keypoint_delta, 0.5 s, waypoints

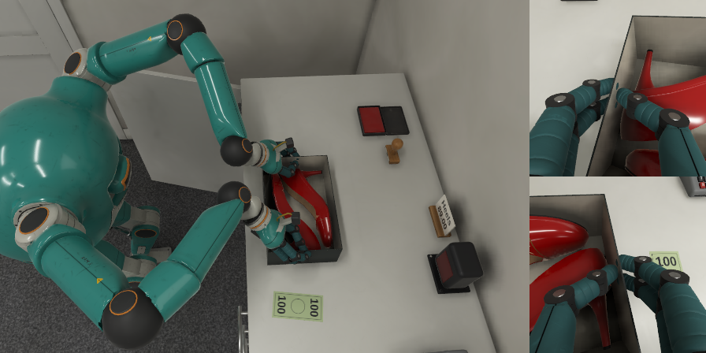R 95 890 335, 66 72 -22, -12 -19 -97, 0, tips 0 -8 145, 12 6 146, -12 6 146. L 83 895 596, 61 71 35, 27 24 -93, 0, tips 0 7 145, 12 -8 146, -12 -8 146. Camera 1846, 1 85 52, 100 -1 0

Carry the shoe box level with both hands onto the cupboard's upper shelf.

R500446499500502504499500495t500525484i500479489m500479489 L499446501500500500500501500t500474484i500520489m500520489
